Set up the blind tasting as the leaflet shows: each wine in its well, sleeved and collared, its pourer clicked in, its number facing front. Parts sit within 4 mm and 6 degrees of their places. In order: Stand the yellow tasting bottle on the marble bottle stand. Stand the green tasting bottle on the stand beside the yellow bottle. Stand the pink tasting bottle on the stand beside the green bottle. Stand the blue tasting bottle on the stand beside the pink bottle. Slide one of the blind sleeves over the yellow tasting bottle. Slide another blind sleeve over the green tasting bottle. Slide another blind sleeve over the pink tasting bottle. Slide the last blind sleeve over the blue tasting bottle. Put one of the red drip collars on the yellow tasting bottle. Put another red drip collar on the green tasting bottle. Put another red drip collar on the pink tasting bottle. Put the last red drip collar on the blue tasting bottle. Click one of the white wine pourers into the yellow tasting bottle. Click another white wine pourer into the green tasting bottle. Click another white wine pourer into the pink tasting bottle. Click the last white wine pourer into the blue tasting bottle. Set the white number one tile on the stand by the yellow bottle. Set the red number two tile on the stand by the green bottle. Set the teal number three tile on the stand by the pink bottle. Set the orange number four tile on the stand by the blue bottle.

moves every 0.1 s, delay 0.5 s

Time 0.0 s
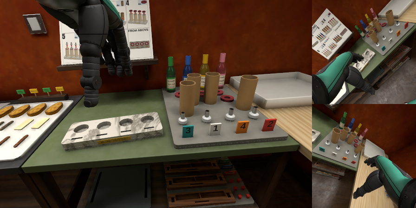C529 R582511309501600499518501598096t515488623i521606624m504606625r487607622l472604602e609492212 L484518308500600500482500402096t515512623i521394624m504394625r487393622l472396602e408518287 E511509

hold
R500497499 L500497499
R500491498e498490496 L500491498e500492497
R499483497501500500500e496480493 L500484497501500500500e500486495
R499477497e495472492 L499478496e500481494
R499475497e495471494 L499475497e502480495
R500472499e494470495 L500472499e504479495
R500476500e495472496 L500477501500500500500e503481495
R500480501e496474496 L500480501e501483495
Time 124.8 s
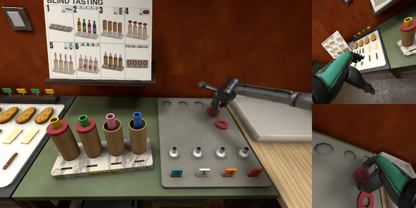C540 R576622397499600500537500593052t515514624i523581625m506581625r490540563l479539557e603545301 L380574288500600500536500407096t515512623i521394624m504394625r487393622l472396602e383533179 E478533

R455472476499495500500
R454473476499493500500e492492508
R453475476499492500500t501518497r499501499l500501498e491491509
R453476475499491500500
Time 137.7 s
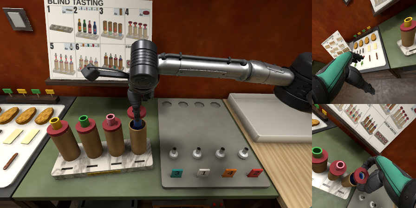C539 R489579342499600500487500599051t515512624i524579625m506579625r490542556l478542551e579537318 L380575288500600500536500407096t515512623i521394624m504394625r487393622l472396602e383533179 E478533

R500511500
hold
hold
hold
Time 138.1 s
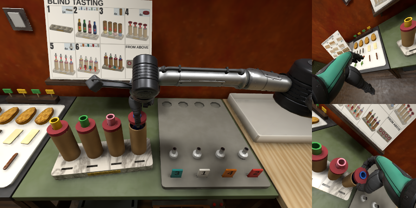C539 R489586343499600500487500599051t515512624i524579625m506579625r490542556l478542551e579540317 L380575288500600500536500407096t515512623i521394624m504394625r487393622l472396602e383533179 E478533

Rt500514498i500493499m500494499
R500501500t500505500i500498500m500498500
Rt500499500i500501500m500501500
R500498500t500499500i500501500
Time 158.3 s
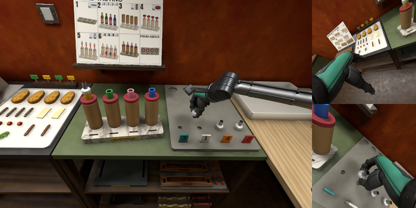C540 R545605373500600500488500599022t514529624i525565625m508566625r490540561l479540555e611541293 L380574288500600500536500407096t515512623i521394624m504394625r487393622l472396602e383533179 E478533

R454469499t505531487m499483493r500501499l500501499e468491524
R454472500499498500500e465489523
R452474500500497500500e463489521
R451475500500497500500t505532487r500501499
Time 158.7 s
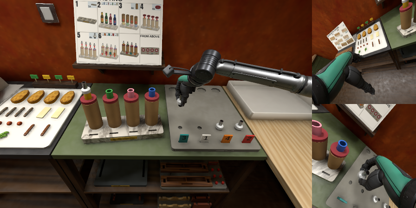C540 R527589373500600500487500599022t514528624i525565626m507566625r490541558l478541553e603539302 L380574288500600500536500407096t515512623i521394624m504394625r487393622l472396602e383533179 E478533

R450477501500497501500
R449480501
R448486502501498500500
R447492502501498500500e450491508
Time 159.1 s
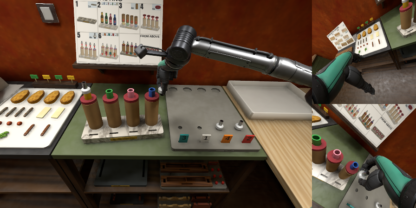C540 R507576373500600500484500599022t515528624i524565626m507566625r490542557l478542551e590536312 L380574288500600500536500407096t515512623i521394624m504394625r487393622l472396602e383533179 E478533

R449503502500498500500
R453513501
R468521501
R483520501
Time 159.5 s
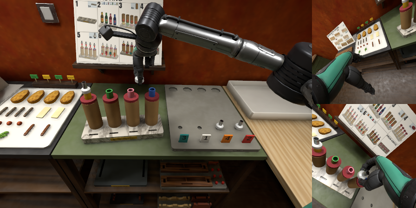C540 R486567373500600499480501598022t515528624i524566626m507565625r490543556l478542551e571532320 L380574288500600500536500407096t515512623i521394624m504394625r487393622l472396602e383533179 E478533

R494514501501500501500
hold
R500501500
hold
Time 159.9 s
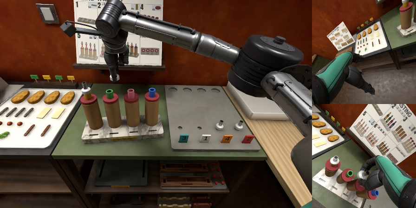C539 R464568374501600499477501597022t515528624i524566626m507565625r490543556l478542551e551531322 L380575288500600500536500407096t515512623i521394624m504394625r487393622l472396602e383533179 E478533

hold
hold
hold
hold
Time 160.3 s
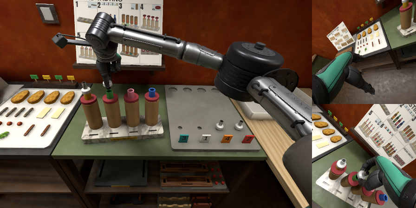C540 R459573374500600500477500597022t515528624i524566626m507565625r490543556l478542551e546534322 L380574288500600500536500407096t515512623i521394624m504394625r487393622l472396602e383533179 E478533

hold
R501504499501500500500
R502509499502500500500
R502510500
R500509500
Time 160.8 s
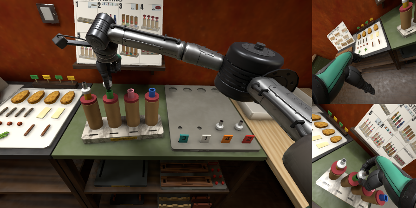C540 R459574374500600500477500597022t515528624i524566626m507565625r490543556l478542551e546534322 L380574288500600500536500407096t515512623i521394624m504394625r487393622l472396602e383533179 E478533

R499509500
R500510500
R500510500
R501509500t503531487m499484493
R501509500
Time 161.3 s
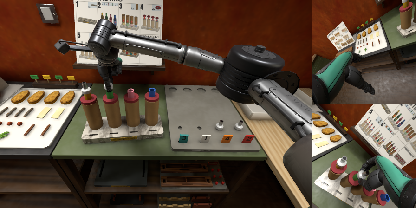C540 R460577374500600502477498597022t515528624i524566626m507565625r490543556l478542551e548535322 L380575288500600500536500407096t515512623i521394624m504394625r487393622l472396602e383533179 E478533

R501508500t504532487
R500504500t504535485i497480492m499483492e500497500
R501500500
R501497501
